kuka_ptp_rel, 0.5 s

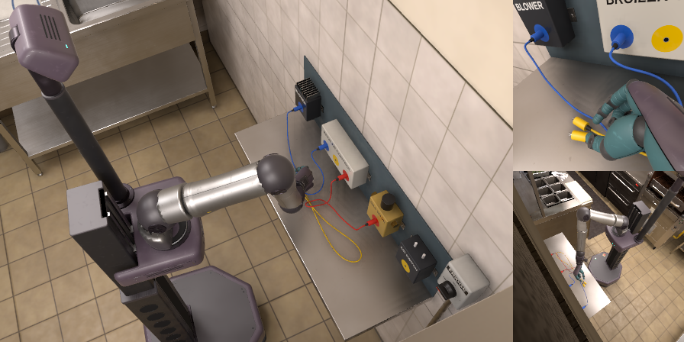R joints 12 68 18 104 -69 -37 62, 505 209 47, -21 68 -70, 96 29 -1, 6, tips 15 32 125, 15 61 125, 6 44 74, -10 41 66, -21 39 60. Torso joints 831. Base. Camera 240 -713 1541, 8 54 -84, 96 -27 -9

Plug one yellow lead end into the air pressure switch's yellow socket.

PTP_REL {A1 -1.69, A2 1.88, A3 0.23, A4 -0.42, A5 3.61, A6 -0.14, A7 -3.17}
GRIP(0.3)
SET_thumb({thumb_x 0.3, thumb_y 6.1, thumb_z -1.5})
SET_index({index_x 0.6, index_y -4.5, index_z -1.5})
